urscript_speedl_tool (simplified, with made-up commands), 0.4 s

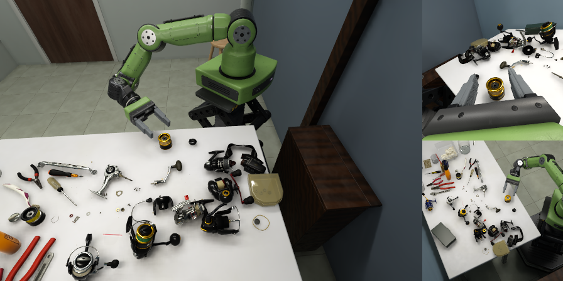R -182 509 525, 73 28 -63, -65 0 -76, 66. Camera 587, 0 74 67, 100 0 0

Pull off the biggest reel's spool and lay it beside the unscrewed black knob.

speedl(in_tool([0.121, 0.001, -0.097, 0.00, 0.00, 0.00]), a=5)
rq_move(77)
